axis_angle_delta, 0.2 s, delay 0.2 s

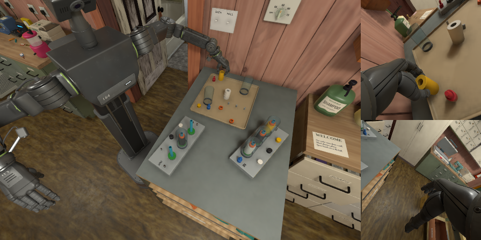R 323 -382 1174, 0 0 -100, 100 0 0, 81, tips 13 -10 103, 18 89 104, 3 90 105, -11 90 102, -24 88 86. L 283 652 920, 0 0 -100, -94 -34 0, 29, tips 13 -18 104, 20 -59 105, 5 -60 105, -8 -34 54, -18 -32 48. Base. Camera 697 -198 1651, -41 41 -81, 75 67 -4

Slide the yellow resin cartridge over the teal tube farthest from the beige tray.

right position: 0.0 0.0 0.0; thumb: 0.0 0.0 0.0
left position: 0.2 -0.7 5.1; rotation: -0.01 0.00 -1.00 4.2; gripper: 1.5; thumb: 0.1 -1.0 -0.2; index: -0.1 0.6 -0.1; middle: 0.0 0.6 -0.1; ring: 0.0 0.0 -0.3; little: 0.1 -0.1 -0.2
base: 0.0 0.0 0.0
